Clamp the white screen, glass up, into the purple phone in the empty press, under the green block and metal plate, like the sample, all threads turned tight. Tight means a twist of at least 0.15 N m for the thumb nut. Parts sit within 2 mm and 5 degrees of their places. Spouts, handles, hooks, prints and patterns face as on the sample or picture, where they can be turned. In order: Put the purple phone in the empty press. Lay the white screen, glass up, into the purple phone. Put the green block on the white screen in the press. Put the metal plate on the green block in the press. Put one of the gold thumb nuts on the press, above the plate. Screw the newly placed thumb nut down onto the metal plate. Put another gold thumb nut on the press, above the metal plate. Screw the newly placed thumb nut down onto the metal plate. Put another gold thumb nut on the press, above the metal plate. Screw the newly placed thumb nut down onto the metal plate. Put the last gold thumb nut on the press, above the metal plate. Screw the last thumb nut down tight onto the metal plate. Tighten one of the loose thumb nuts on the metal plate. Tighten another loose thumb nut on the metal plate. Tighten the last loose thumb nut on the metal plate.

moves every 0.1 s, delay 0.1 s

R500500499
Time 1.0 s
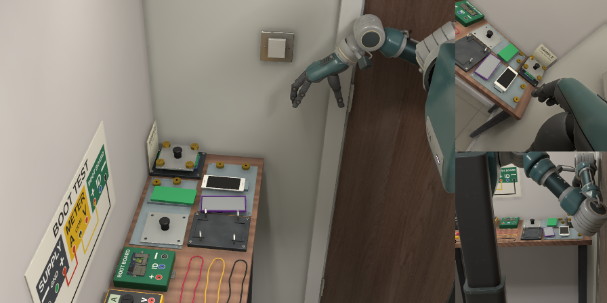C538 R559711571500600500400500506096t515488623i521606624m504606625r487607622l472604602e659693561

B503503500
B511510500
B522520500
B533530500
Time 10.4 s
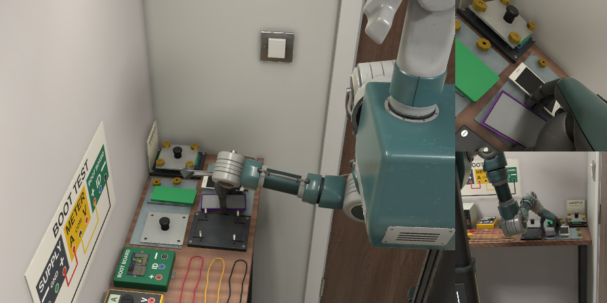C538 R498771545499600502501498600057t515509624i524581625m506581625r490540566l479539559e579727497

Ri500501500m500495500
Rt500505501i500498500m500499500
Rt500510500i500496500m500498499r500501498l500500498
Rr500500497
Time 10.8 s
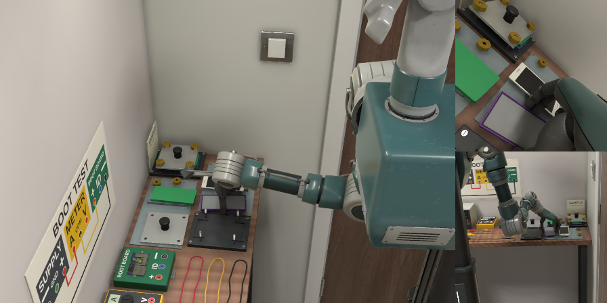C538 R498771545499600502501498600056t515508625i524579625m506579626r490540566l479539559e579727497

R501499499m500497499r500500497l500500497
Ri499496499m500496499r500500497
R501495499r500500497l501500498
R501491499r500500497l500501498
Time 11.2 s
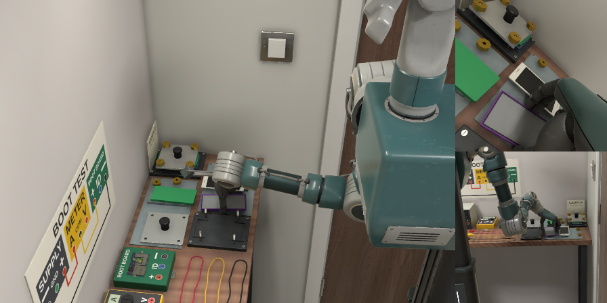C538 R498770545499600502501498600054t515510624i524579625m506579625r490540561l479539556e580727497

R501482499
R501474498r500501498l500501498
R500468489500502500500t500506499i500496500m500496500l500501498e495500502
R499469478500503500500i500496500m500496500r500501498e493501499
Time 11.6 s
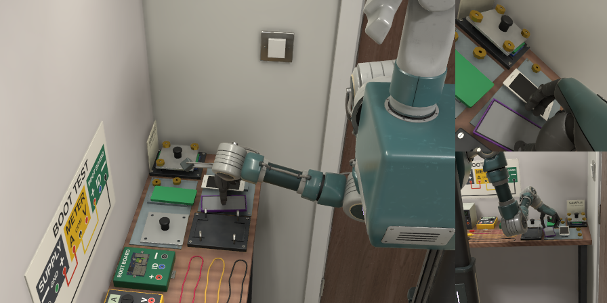C538 R498763545499600502501498600044t515517624i523576625m506576624r490541559l479541554e579727497

R498480473500504500500t500503501i501497501m500497501r500499507l500498506e494501500
R499493482t500503501i501497501m500496501
Rt500503501i500497501m500496501
Rt500505500i500495500m500495500
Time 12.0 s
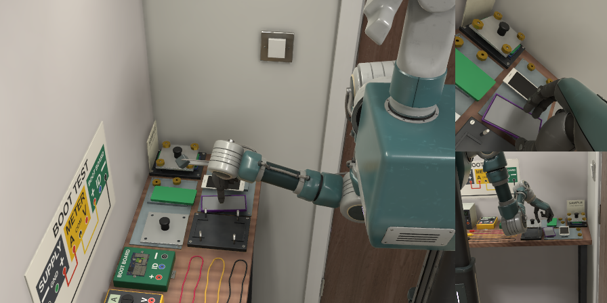C538 R497756537499600503506497600035t515521625i524571626m506571625r490540565l478539559e577727497

R501499499t500505500i500494500m500494500
Rt500505500i500493500m500494500
Rt500505500i500494500m500495500
Rt500505500i500493500m500494500
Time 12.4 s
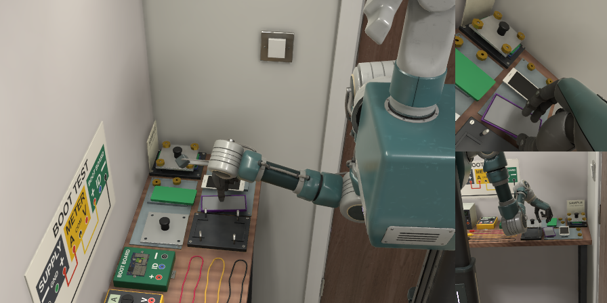C538 R497756537499600502506498600022t515527625i524564626m506564626r490540566l478539559e577727497

Rt500505500i500493500m500494500
Rt500505500i500493500m500494500
Rt500505500i500493500m500494500
Rt500505500i500494500m501494500
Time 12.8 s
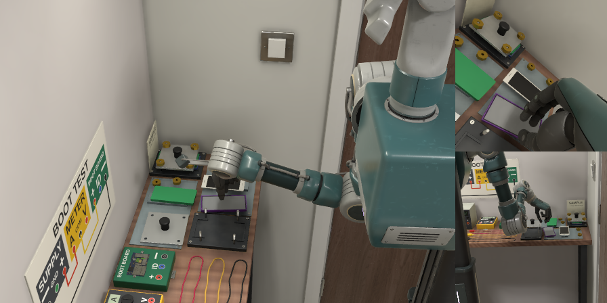C538 R497756537499600502506498600008t515533625i524556626m506557626r490540566l478539559e577727497

Rt500506499m500495499
R501500500t500499499i499507499m500506499
R501502502t500492500i500513500m500513500
R502504503501499500500t499485500i500518499m500518500
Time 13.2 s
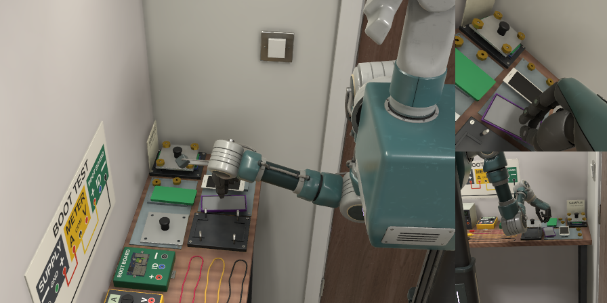C538 R497756537499600502505498600003t515537624i524554626m506555625r490540566l478539559e577727497

R502505504501498500500t500482500i500519499m500518500
R502505505t500482500i500519500m500518500
R501506505500498500500t500483500i500518500m500517500
R501506505i500511500
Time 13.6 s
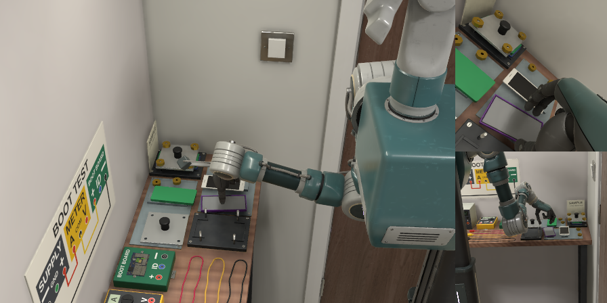C538 R497759539500600503503497600053t515513624i524582626m506581625r490540566l478539559e579726498

R501506505500498500500
R502505505
R502506504500498501500t500499500
R502507503
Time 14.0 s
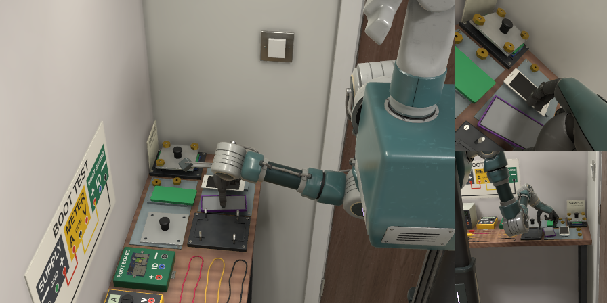C538 R498761541500600503501497600064t515507624i524586625m506587625r490540566l478539559e580726499

R501507503501499500500
R501507502
R501507502
R501508501500499500500
